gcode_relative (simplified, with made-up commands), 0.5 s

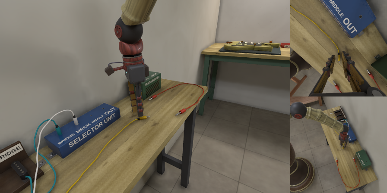R 643 -359 51, -2 -2 -100, 59 -81 0, 25. Base. Camera 439 109 360, 31 -84 -45, -94 -32 -6

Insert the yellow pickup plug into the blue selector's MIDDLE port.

G91 G1 X0.1 Y-0.7 Z-21.3 A0.0 B0.1 C-0.5 S25.0
